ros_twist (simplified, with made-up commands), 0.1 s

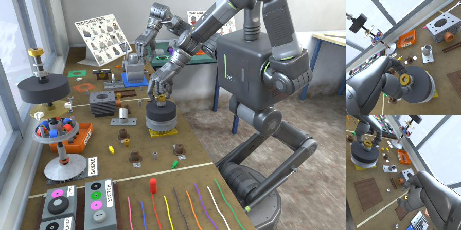R 393 -281 206, 0 0 -100, 91 42 0, 11, tips 15 28 124, 15 65 125, 6 43 74, -10 40 66, -21 39 59. L 440 -26 144, 0 0 -100, -100 -1 0, 39, tips 15 -19 125, 24 -73 125, 6 -74 125, -10 -41 66, -21 -39 60. Base. Camera 779 758 555, -39 -78 -50, -90 44 1

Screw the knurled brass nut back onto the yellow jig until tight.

right_twist: {linear: {x: 0.000, y: 0.000, z: 0.000}, angular: {x: 0.00, y: 0.00, z: 0.00}}
right_gripper: {position: 0.011}
right_thumb: {thumb_x: 0.000, thumb_y: 0.000, thumb_z: 0.000}
right_index: {index_x: 0.000, index_y: 0.000, index_z: 0.000}
right_middle: {middle_x: 0.000, middle_y: 0.000, middle_z: 0.000}
right_ring: {ring_x: 0.000, ring_y: 0.000, ring_z: 0.000}
right_little: {little_x: 0.000, little_y: 0.000, little_z: 0.000}
left_twist: {linear: {x: 0.002, y: -0.003, z: -0.001}, angular: {x: 0.01, y: 0.03, z: 2.13}}
left_gripper: {position: 0.039}
left_thumb: {thumb_x: 0.000, thumb_y: 0.000, thumb_z: 0.000}
left_index: {index_x: 0.000, index_y: 0.000, index_z: 0.000}
left_middle: {middle_x: 0.000, middle_y: 0.000, middle_z: 0.000}
left_ring: {ring_x: 0.000, ring_y: 0.000, ring_z: 0.000}
left_little: {little_x: 0.000, little_y: 0.000, little_z: 0.000}
cmd_vel: {linear: {x: 0.000, y: 0.000}, angular: {z: 0.00}}
